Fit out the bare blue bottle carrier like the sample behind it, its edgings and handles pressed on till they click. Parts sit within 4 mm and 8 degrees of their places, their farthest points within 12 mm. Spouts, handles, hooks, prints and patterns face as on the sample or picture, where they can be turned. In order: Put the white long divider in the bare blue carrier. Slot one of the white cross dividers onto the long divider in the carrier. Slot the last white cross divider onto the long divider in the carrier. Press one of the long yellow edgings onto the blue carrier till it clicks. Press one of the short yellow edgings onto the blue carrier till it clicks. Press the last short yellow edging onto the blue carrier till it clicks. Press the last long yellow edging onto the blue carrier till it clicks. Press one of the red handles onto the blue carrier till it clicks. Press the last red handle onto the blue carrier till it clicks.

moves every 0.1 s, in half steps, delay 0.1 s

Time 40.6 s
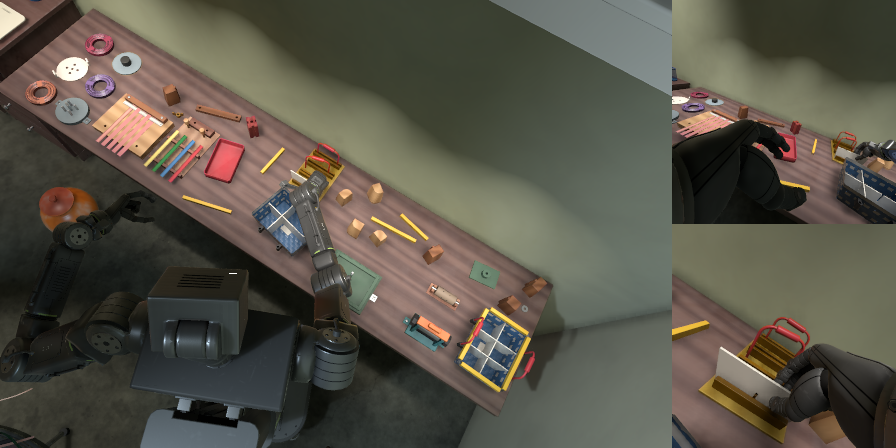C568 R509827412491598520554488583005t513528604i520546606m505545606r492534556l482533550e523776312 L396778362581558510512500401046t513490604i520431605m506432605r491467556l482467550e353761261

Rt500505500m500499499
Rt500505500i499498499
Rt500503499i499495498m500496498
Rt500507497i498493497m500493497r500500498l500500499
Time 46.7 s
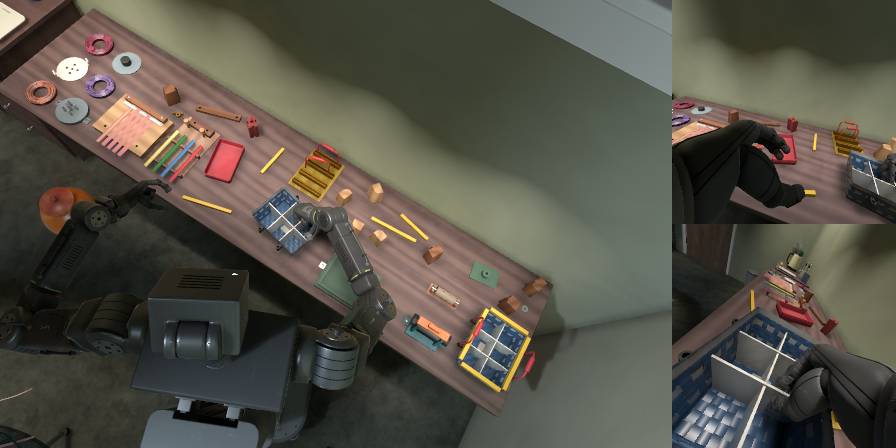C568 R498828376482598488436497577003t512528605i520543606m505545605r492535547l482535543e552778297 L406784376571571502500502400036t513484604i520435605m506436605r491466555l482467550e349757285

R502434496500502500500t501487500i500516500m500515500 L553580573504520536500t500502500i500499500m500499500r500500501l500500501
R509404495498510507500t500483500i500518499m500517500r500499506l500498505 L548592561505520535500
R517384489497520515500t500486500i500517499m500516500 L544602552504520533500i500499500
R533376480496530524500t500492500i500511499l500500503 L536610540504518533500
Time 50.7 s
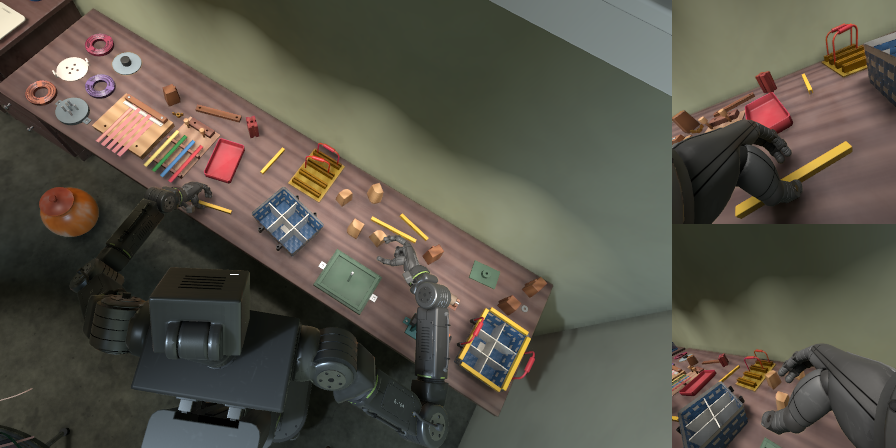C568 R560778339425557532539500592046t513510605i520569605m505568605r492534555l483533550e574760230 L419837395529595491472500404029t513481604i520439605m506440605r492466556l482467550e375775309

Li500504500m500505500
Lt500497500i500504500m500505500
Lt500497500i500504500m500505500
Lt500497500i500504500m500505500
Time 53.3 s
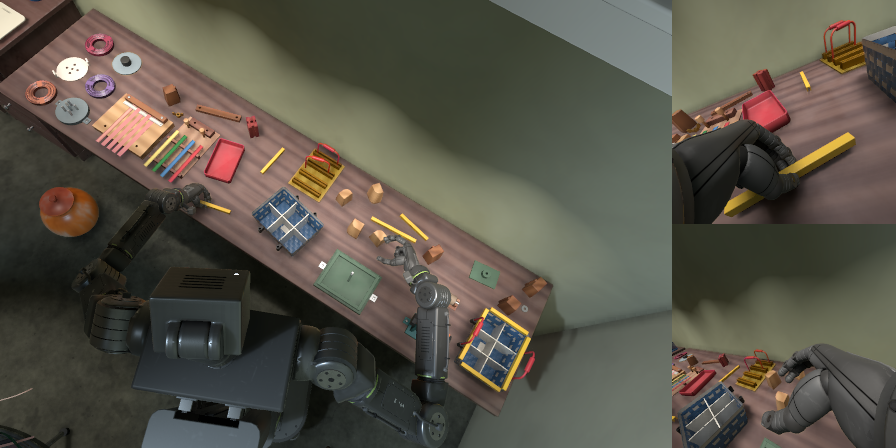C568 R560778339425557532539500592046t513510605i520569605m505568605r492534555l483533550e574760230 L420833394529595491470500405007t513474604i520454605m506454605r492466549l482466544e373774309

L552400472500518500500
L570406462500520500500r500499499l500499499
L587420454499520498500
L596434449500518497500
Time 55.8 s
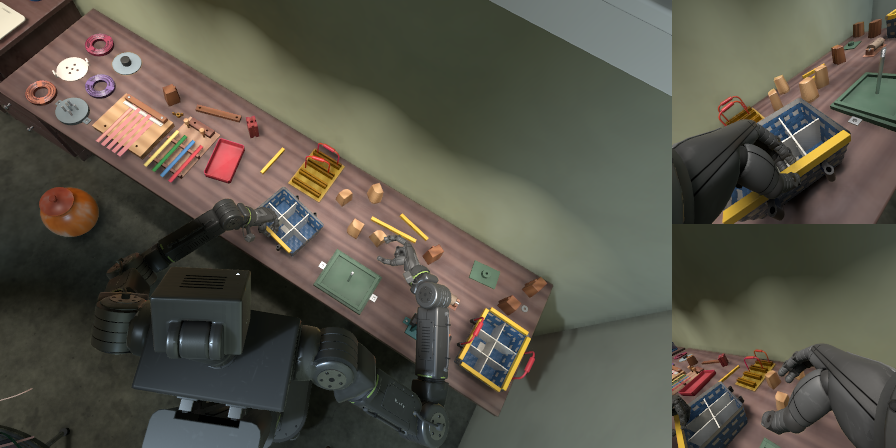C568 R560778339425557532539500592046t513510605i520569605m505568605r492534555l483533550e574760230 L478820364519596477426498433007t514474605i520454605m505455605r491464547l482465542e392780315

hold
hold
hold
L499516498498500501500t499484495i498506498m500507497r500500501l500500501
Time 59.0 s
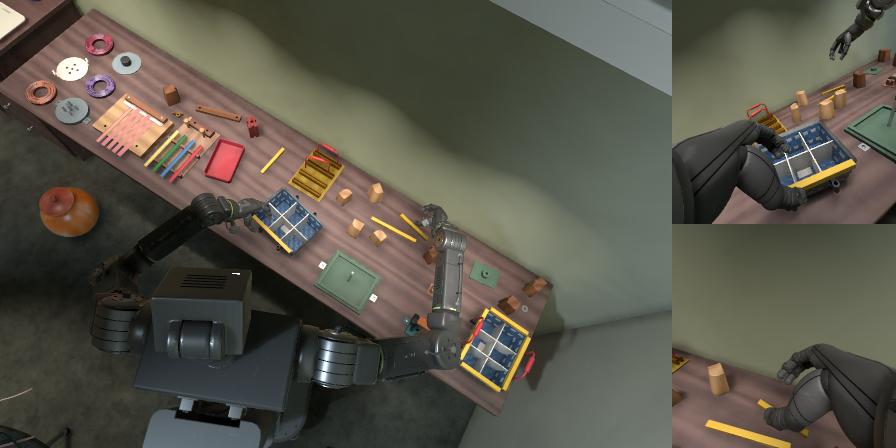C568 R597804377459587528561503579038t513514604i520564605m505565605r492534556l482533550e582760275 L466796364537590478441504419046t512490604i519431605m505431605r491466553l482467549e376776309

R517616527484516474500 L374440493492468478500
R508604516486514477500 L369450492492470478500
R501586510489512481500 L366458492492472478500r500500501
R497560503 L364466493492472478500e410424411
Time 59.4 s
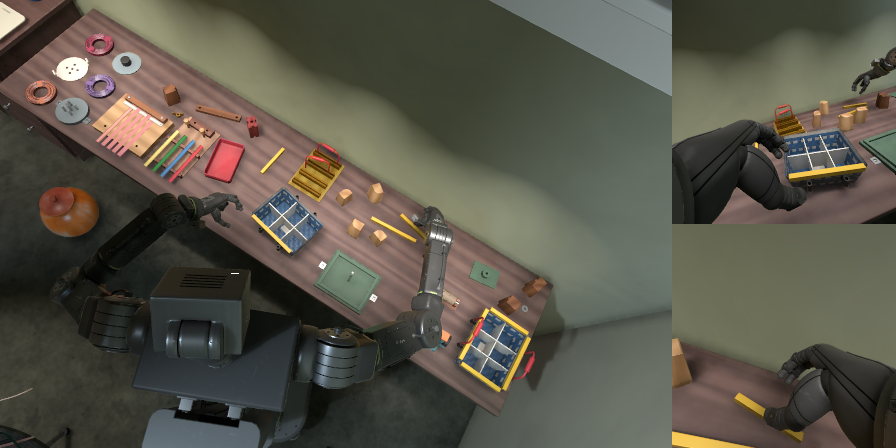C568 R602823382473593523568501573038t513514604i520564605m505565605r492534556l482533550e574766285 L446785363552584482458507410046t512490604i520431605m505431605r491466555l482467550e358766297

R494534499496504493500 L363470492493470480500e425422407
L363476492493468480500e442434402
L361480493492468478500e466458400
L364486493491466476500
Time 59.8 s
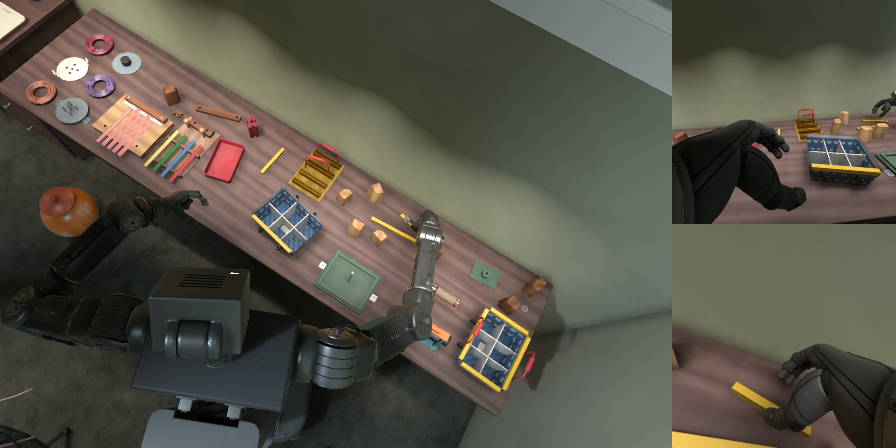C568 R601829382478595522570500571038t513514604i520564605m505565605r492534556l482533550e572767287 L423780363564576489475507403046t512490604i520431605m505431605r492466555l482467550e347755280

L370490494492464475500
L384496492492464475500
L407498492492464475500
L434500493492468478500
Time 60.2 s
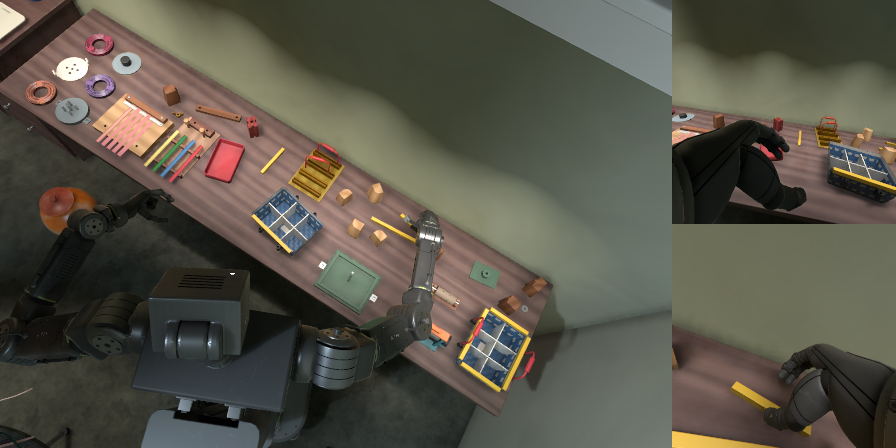C568 R601829382478595522570500571038t513514604i520564605m505565605r492534556l482533550e572767287 L403778362576565500496504400046t512490604i520431605m505431605r492466555l482467550e350758266

L461502494493474482500
L479502497495482488500
hold
hold
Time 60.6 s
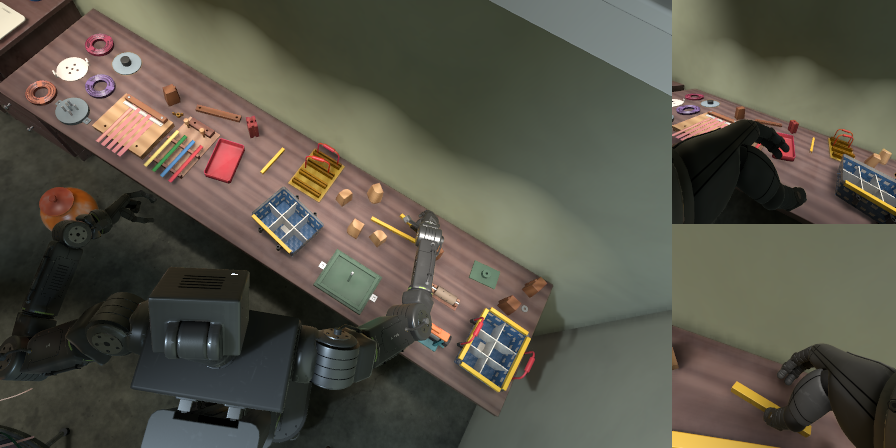C568 R601829382478595522570500571038t513514604i520564605m505565605r492534556l482533550e572767287 L396778362581558509511500401046t512490604i520431605m505431605r492466555l482467550e352760261

L500500497500498500500
hold
hold
hold
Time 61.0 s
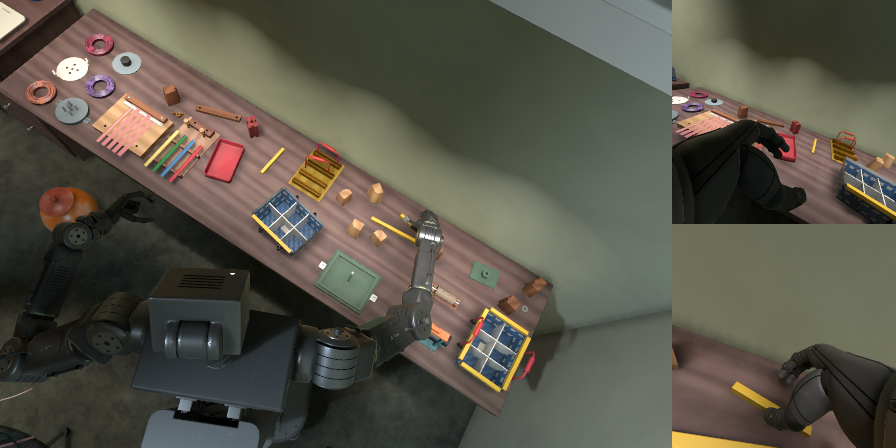C568 R601829382478595522570500571038t513514604i520564605m505565605r492534556l482533550e572767287 L396778362581557510512500401046t512490604i520431605m505431605r492466555l482467550e352760261

hold
R502498499
L502498499
R502498499
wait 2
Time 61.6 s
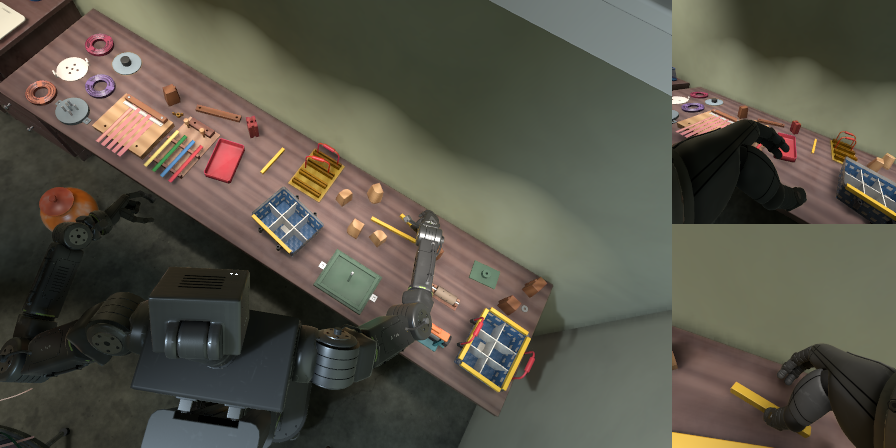C568 R601829382478595522570500571038t513514604i520564605m505565605r492534556l482533550e572767287 L396778362581558510512500401046t512490604i520431605m505431605r492466555l482467550e352760261

R502524496t500503500i500498500m500498500
R502548493t500505500i500496500m500495500
R501562494i500496500
R499554496t500504500i500496500m500495500
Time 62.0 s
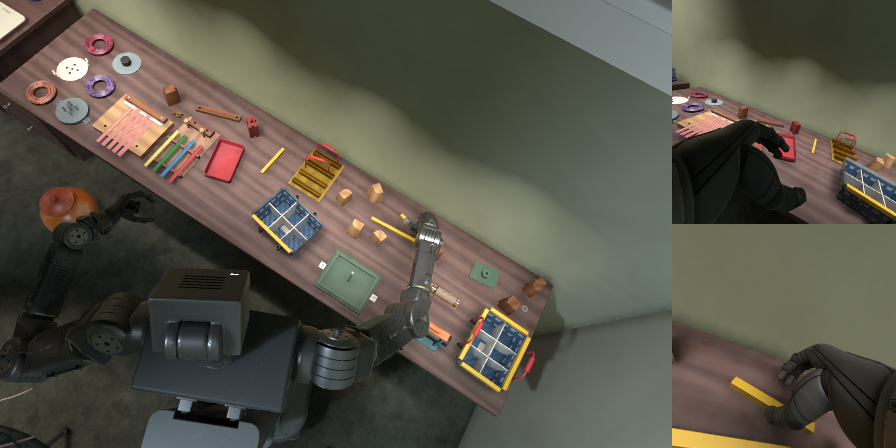C568 R602835381478595522570500571030t513518604i520561605m505561605r492534556l482533550e569768290 L396778362581558510512500401046t512490604i520431605m505431605r492466555l482467550e352760261

R499534498t500504500i500496500m500495500
R500516497499502498500t500504500i500496500
Rt500504500i500496500m500495500
Rt500504500i500496500m500495500
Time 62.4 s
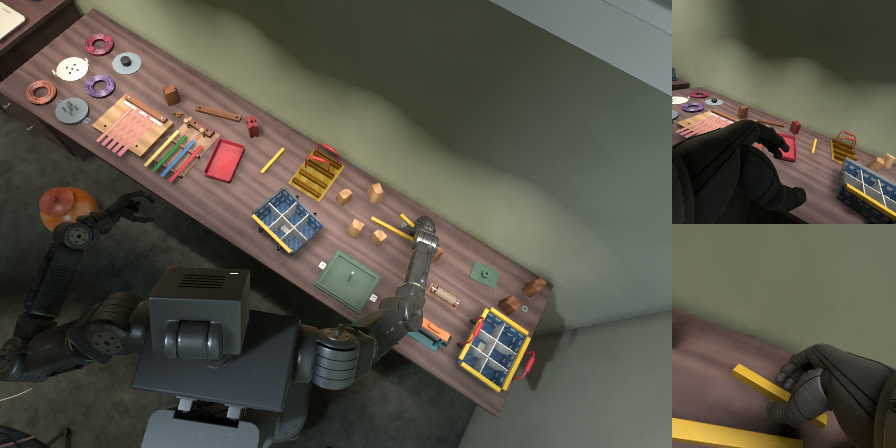C568 R602840381478595521570500571021t513522604i520556605m505556605r492534556l482533550e567769292 L396778362581558510512500401046t512490604i520431605m505431605r492466555l482467550e352760261

Rt500504500i500496500
Rt500504500i500496500m500495500
Rt500504500i500496500m500495500
Rt500504500i500496500m500495500
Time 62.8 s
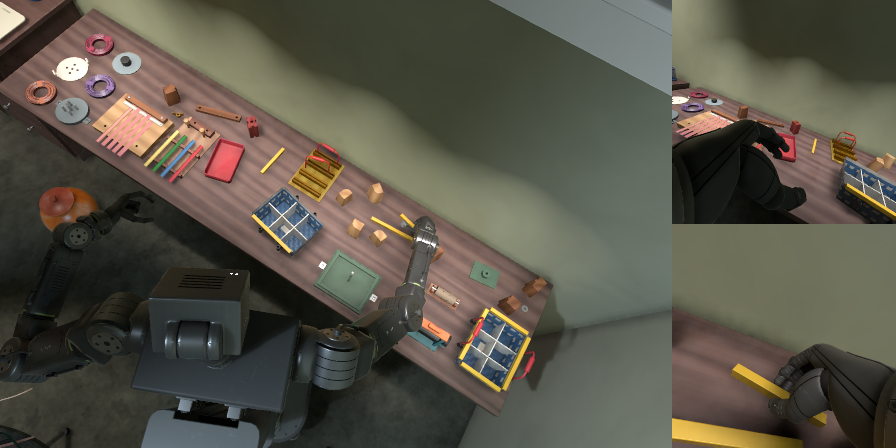C568 R602840381478595521570500571012t513526605i520552605m505550605r492534556l482533550e567769293 L396778362581558510512500401046t512490604i520431605m505431605r492466555l482467550e352760261

Rt500505500i500495500m500495500
Rt499500500i500495500m501500500
Ri500495500
Rt500507498i500499499m500497498
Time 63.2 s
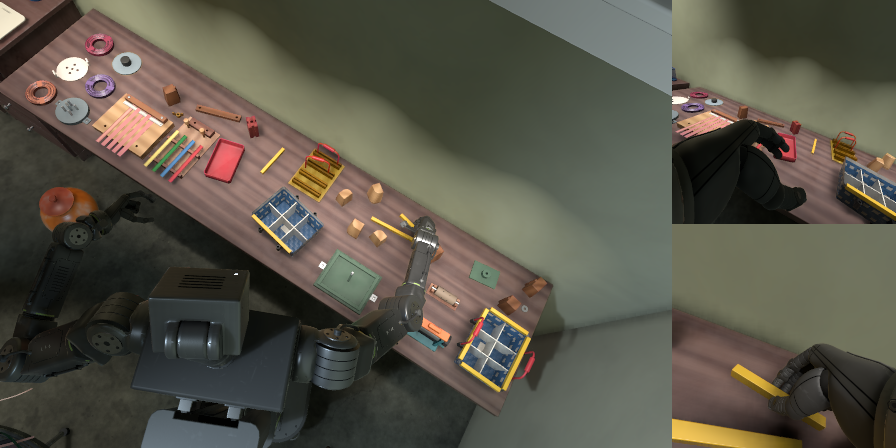C568 R602840381478595521571500571010t513526605i520548606m506549606r492534556l482533550e567769293 L396778362581557510512500401046t512490604i520431605m505431605r492466555l482467550e352760261

Rt501513496i499498498m499494497r500500498l500500498
Rt502516495i499497498m499493497
R499484498500496500500i499495498r500500497
R499460498500490500500t501513496i499494498l501500498
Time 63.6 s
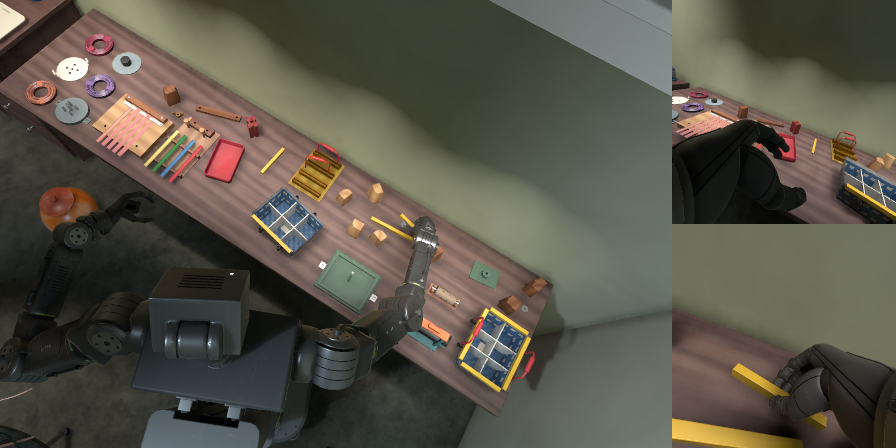C568 R602840381478595521570500571007t513529604i520549605m505548605r492534554l482533548e567769292 L396778362581558510512500401046t512490604i520431605m505431605r492466555l482467550e352760261

R492432496500482500500r500500498
R479414494500470500500r500500498l501500498
R461408491500460500500
R442410486498454501500r500500498l500500498
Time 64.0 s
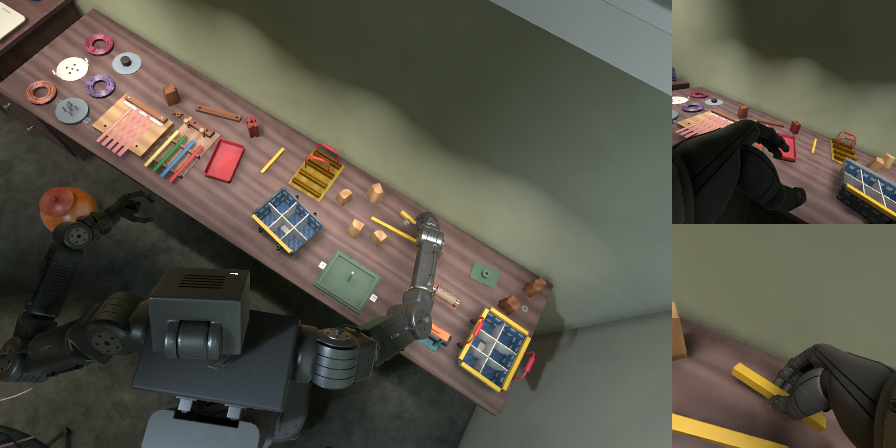C568 R599827381476595518559500580007t513529605i520549605m505548605r492534551l483533546e574766285 L396778362581557510512500401046t512490604i520431605m505431605r492466555l482467550e352760261

R422416482498452501500
R406424477498450501500r500500498l500500498
R393432475500450503500
R383442472500452503500
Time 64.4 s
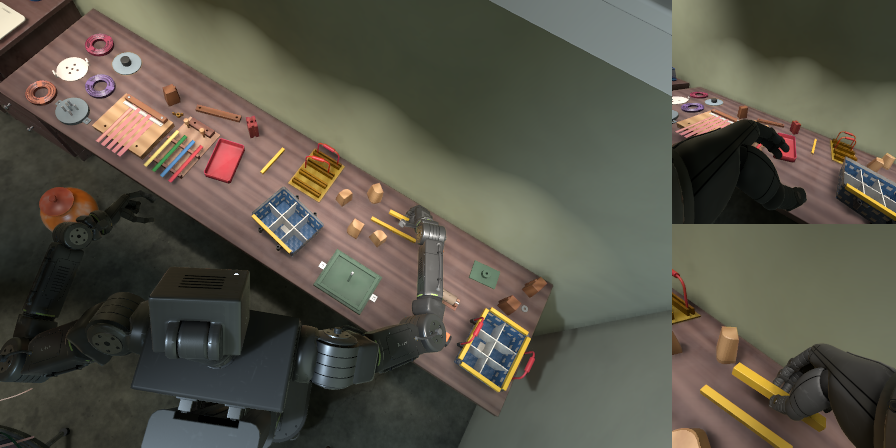C568 R585814378472596510535500594007t513529605i520549605m505548605r492533549l482533544e580762278 L396778362581557510512500401046t512490604i520431605m505431605r492466555l482467550e352760261

R375452469497452503500r500501499l500501499
R368460470498454501500
R368468470498454501500
R365476469500456503500
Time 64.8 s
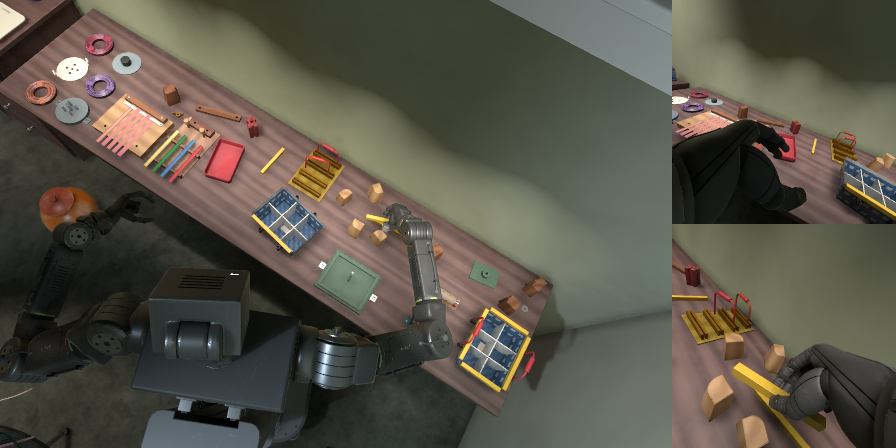C568 R563807373471596502509501600007t513529605i520549605m505548605r492534548l482534543e581760275 L396778362581558510512500401046t512490604i520431605m505431605r492466555l482467550e352760261

R365482469497454503500t500512496r499501499l500501499e495506509
R362488469497454503500e488510517
R364492471498454501500
R365500469498454501500
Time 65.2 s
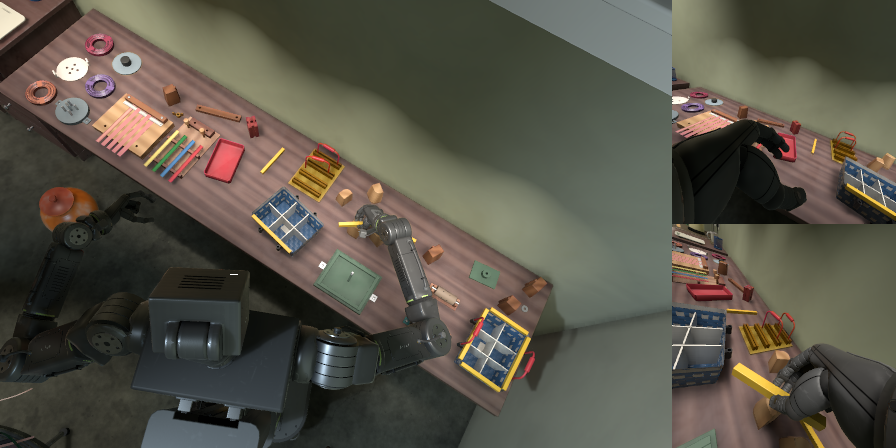C568 R541805368471596493483503598007t513529604i520549605m505548605r491535547l482535543e580762277 L396778362581558510512500401046t512490604i520431605m505431605r492466555l482467550e352760261

R369504471500452503500r500501499
R378510472498452501500
R390516474498452501500
R403522477498452501500
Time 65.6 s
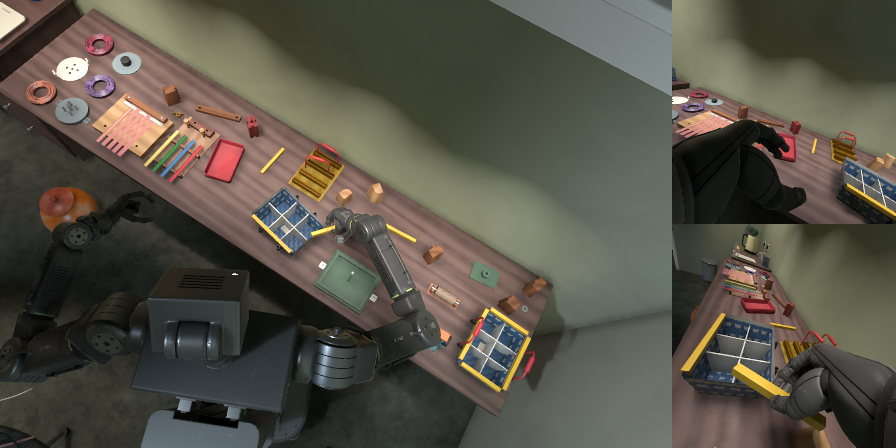C568 R520806363474595484456503590007t513529604i520549605m505548605r491536547l482535542e574766283 L396778362581558510512500401046t512490604i520431605m505431605r492466555l482467550e352760261

R422526482498452501500
R439530486498456501500
R460528489498460501500
R476526494498468501500
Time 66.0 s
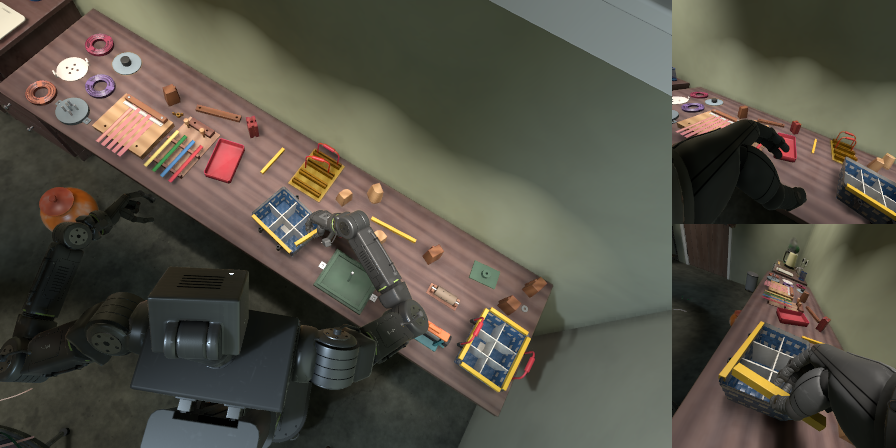C568 R508811361479595477434504575007t513529604i520549605m505548605r491536547l482535542e569769289 L396778362581557510512500401046t512490604i520431605m505431605r492466555l482467550e352760261

R489518496501478502500
hold
hold
hold
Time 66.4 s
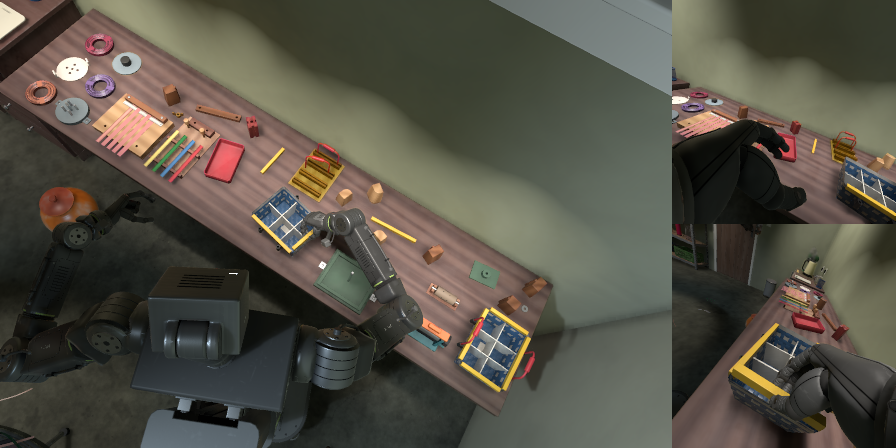C568 R506814360481595476427503568007t513529604i520549605m505548605r491536547l482535542e567770291 L396778362581557510512500401046t512490604i520431605m505431605r492466555l482467550e352760261

R502498499500500500500
hold
R502500499
R505512496504498502500
R506522495508496504500
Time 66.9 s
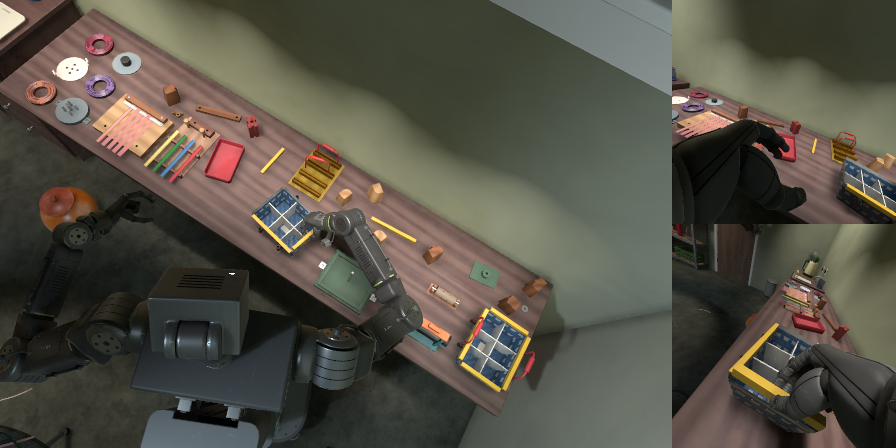C568 R507814360481595476427503568007t513529604i520549605m505548605r491536547l482535542e567770290 L396778362581557510512500401046t512490604i520431605m505431605r492466555l482467550e352760261

R506532495508496504500
R505534496
R502534499
R502530499
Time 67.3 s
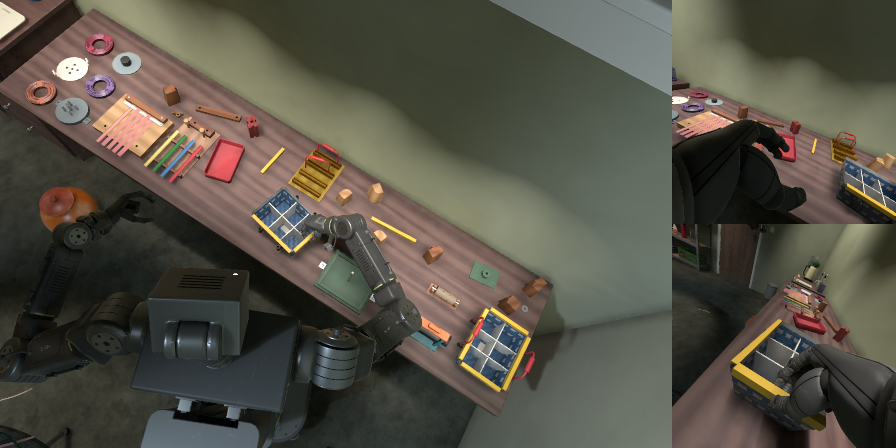C568 R507820360480596479426499567007t513529604i520549605m505548605r491536547l482535542e566772289 L396778362581557510512500401046t512490604i520431605m505431605r492466555l482467550e352760261

R499520498
R500512497
hold
hold
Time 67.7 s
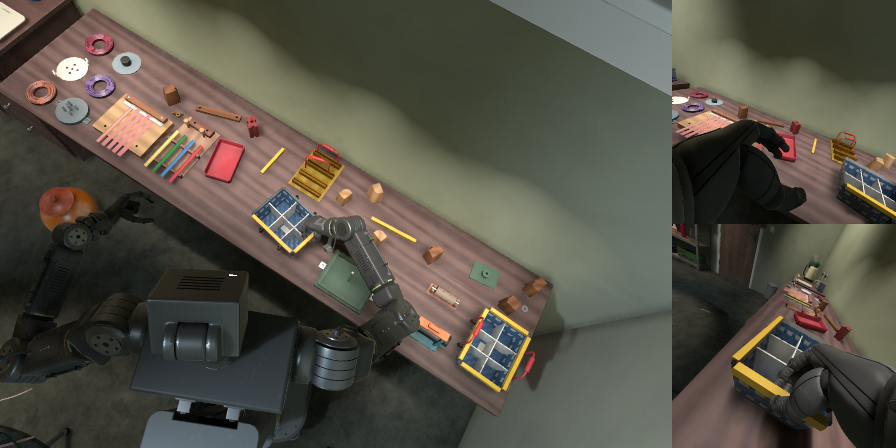C568 R507821360480596479426499567007t513528604i520548605m505547605r491536547l482535542e565772289 L396778362581557510512500401046t512490604i520431605m505431605r492466555l482467550e352760261

R502516499t500516495i498493498m500492497l500500501
R502522499500498500500t502526489i498488495m499488494r500500501
R502526499t503533483i497484493m499484492
R502530499t504534482m499484492
R502530499m500485492r500500499
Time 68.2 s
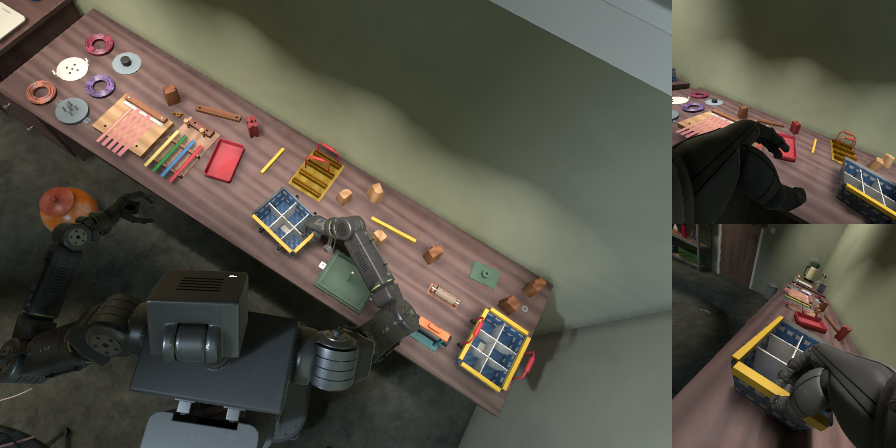C568 R507822360479596480425498566005t513529604i519547604m504546604r491536548l481535543e565773289 L396778361581557510512500401046t512490604i520431605m505431605r492466555l482467550e352760261

R502526499
R500518497l500500499
R500508497
R500508497
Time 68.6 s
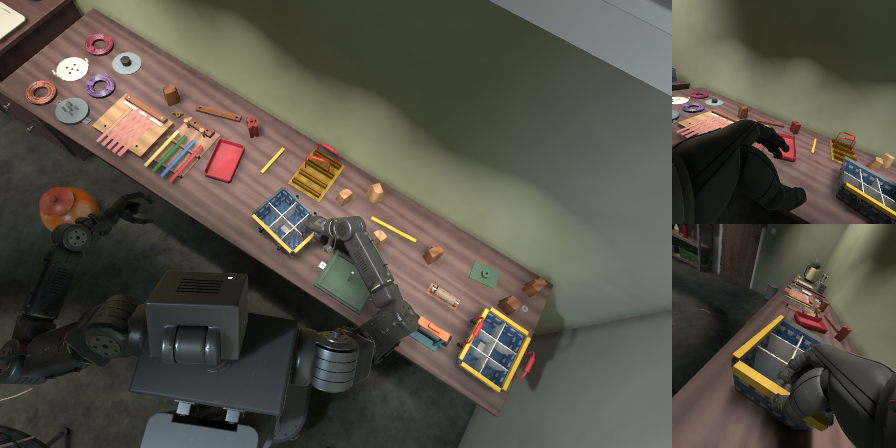C568 R507822361480596480425498566005t514529604i519547605m505546604r491536547l481535543e565773289 L396778361581557510512500401046t512490604i520431605m505431605r492466555l482467550e352760261

hold
hold
hold
R502506499t501519493i499492497m499492496
R502504499t501500500i500499500m500499500
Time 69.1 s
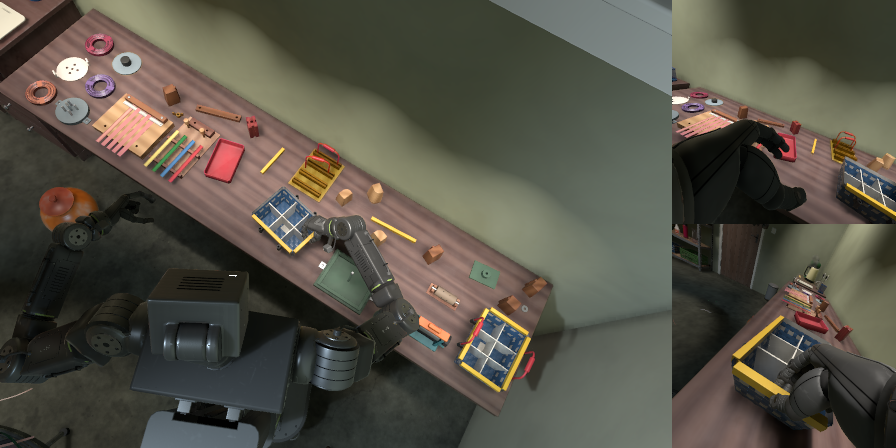C568 R507822361480596479425498566005t513529604i519547605m505546604r491536547l481535542e565772289 L396778362581557510512500401046t512490604i520431605m505431605r492466555l482467550e352760261

R502502499t500499500i500501500m500501500
R503500497t500499500i500502500m501501500
R503498497t500499500i500502500m500502500
R503492497t500498500i500503500m500503500
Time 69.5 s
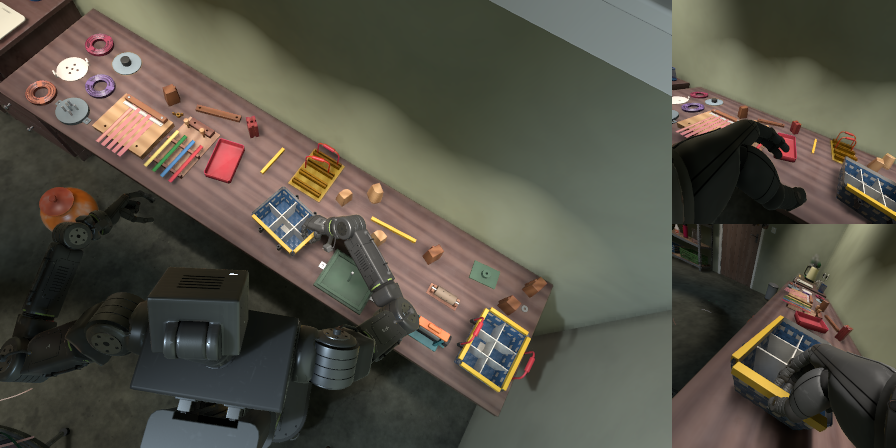C568 R507822361480596479425499566010t514526605i519549605m505548605r491536547l481535542e565772289 L396778362581557510512500401046t512490604i520431605m505431605r492466555l482467550e352760261

R500474497t499492499i500509500m500510500r500500502l501499502
R502454499t499488499i500514500m500515500r500499503l501498505
R501436504500498500500t499490500r500498506l500499503
R502434512500496500500r500499505l500499502
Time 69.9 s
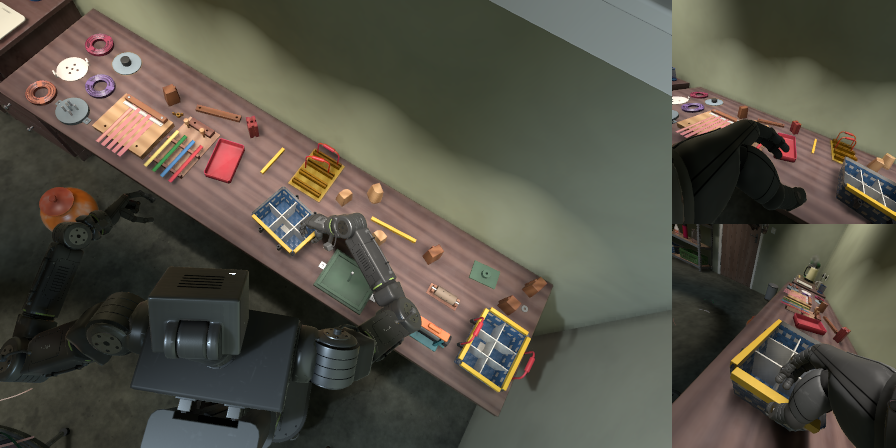C568 R507815361480596479425499566033t513516604i519561605m505562605r492534550l482533546e567771289 L396778362581557510512500401046t512490604i520431605m505431605r492466555l482467550e352760261

R506454529497494500500i501503500l500501503
R506480542497492500500r500500502
R505498537m500501501r500500502l500500502
Rl500500501
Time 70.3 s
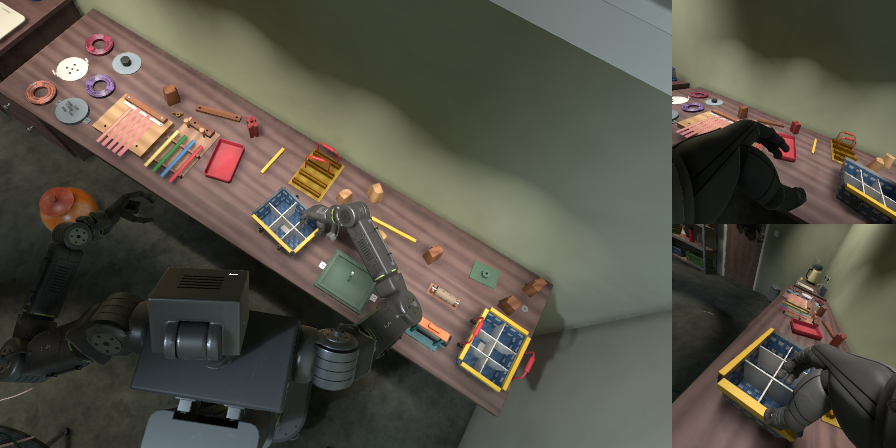C568 R508810367481595477423500563038t512514605i520564605m505564605r492534554l482534549e565768296 L396778362581557510512500401046t512490604i520431605m505431605r492466555l482467550e352760261

Rr500500502
Rr500500501l501500501
hold
hold
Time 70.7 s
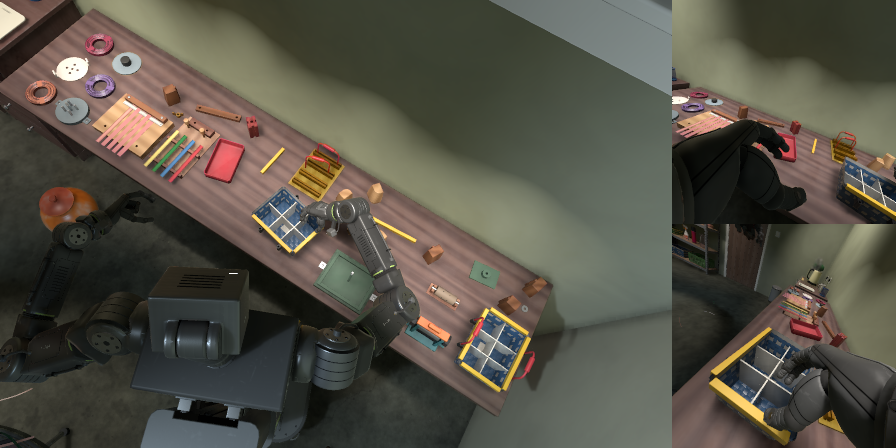C568 R508810367481595477422500563038t512514605i520564605m505565606r492534555l482533550e565768296 L396778362581557510512500401046t512490604i520431605m505431605r492466555l482467550e352760261

Rl500499501
hold
R502500499
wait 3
B502502500
B508508500
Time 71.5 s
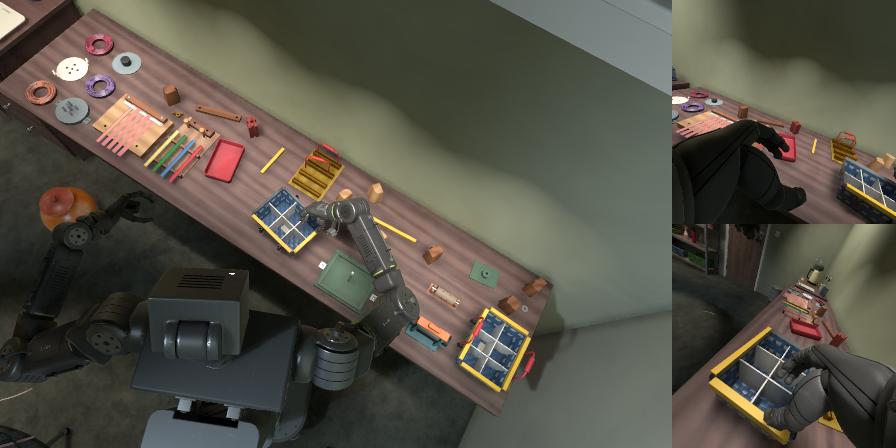C568 R508810368481595477422500563038t512514605i520564605m505565606r492534555l482532550e564768297 L396778362581557510512500401046t512490604i520431605m505431605r492466555l482467550e352760261

B518517501
B527527501
B535535501
B541541501
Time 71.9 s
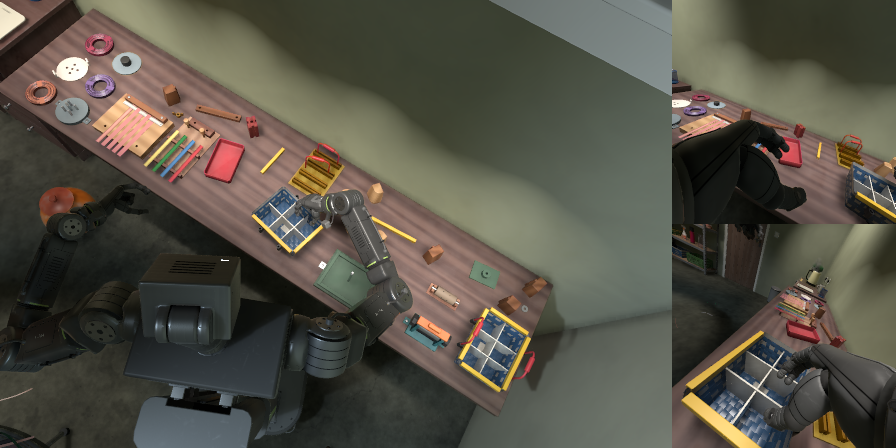C568 R500810378481595477422499563038t512514605i520564605m505565606r492534555l482532550e556768308 L388778373581558510512500401046t512490604i520431605m505431605r492466555l482467550e344760272

B546544502
B548547502
B548547502
B546545501
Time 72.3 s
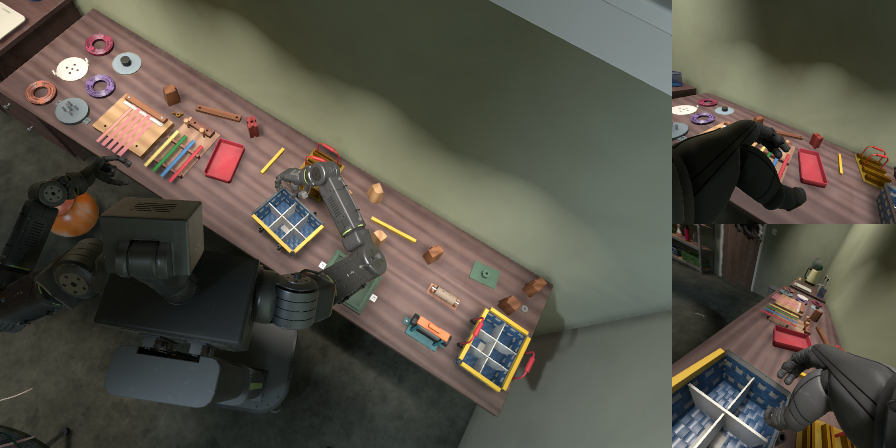C568 R483811401481595477422500562038t512514605i520564605m505565606r492534555l482532550e540768330 L371778395581558510513500401046t512490604i520431605m505431605r492466555l482467550e328760293

B542541501
B536536501
B529529501
B520520501
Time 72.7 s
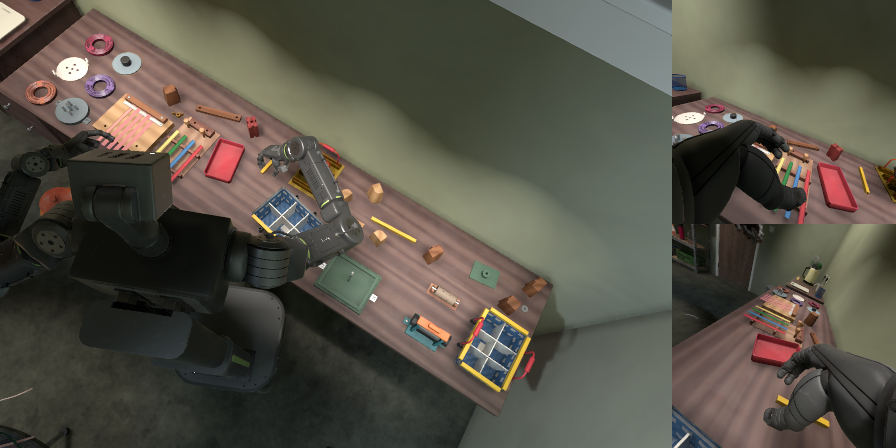C568 R469811419482595477422500562038t512514605i520564605m505565606r492534555l482532550e527768347 L357779412581557510513500401046t512490604i520431605m505431605r492466555l482467550e315760310

B511510500
hold
hold
hold
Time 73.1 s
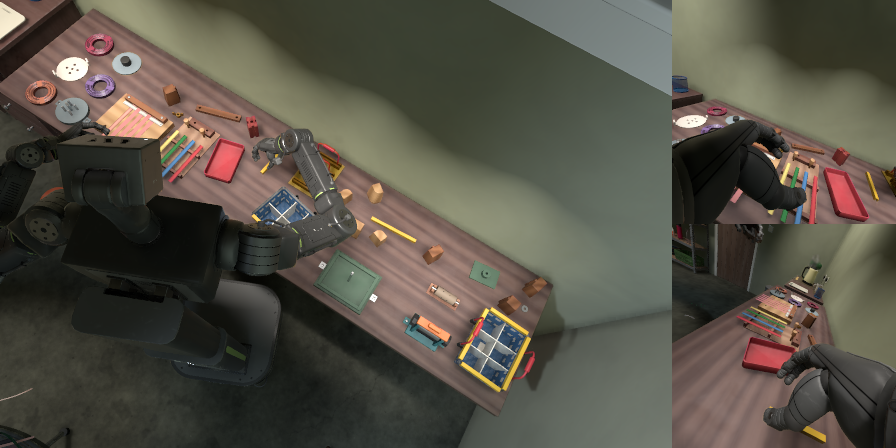C568 R468810421481595477422500562038t512514605i520564605m505565606r492534555l482532550e525768350 L356778414581558511513500401046t512490604i520431605m505431605r492466555l482467550e313760312

hold
hold
hold
hold
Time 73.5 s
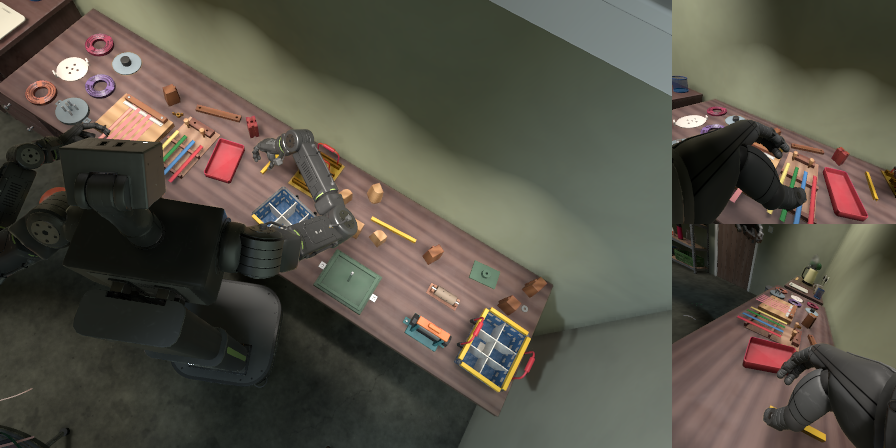C568 R467810422481595477422500562038t512514605i520564605m505565606r492534555l482532550e524768351 L355778415581557510513500401046t512490604i520431605m505431605r492466555l482467550e312760313

hold
hold
hold
hold
